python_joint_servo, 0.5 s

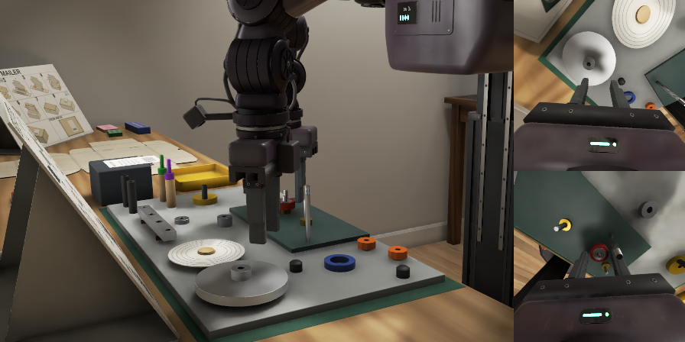R joints 95 18 -115 106 -66 -1 131, 397 -37 56, 0 0 -100, 71 -70 0, 43. L joints 104 32 -125 82 -64 15 96, 553 218 93, 0 0 -100, -70 -71 0, 41. Torso joints 696. Base. Camera 862 902 342, -39 -89 -23, -91 41 -3
right.servo_j([1.662, 0.306, -1.999, 1.843, -1.160, -0.023, 2.289])
right.gripper.move(0.043)
left.servo_j([1.822, 0.554, -2.185, 1.438, -1.118, 0.269, 1.673])
left.gripper.move(0.041)
torso.move(0.696)
base.move(0.000, 0.000, 0.000)

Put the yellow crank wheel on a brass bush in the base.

right.servo_j([1.756, 0.500, -2.024, 1.869, -1.176, 0.048, 2.215])
right.gripper.move(0.063)
left.servo_j([1.830, 0.556, -2.183, 1.441, -1.125, 0.273, 1.673])
torso.move(0.692)
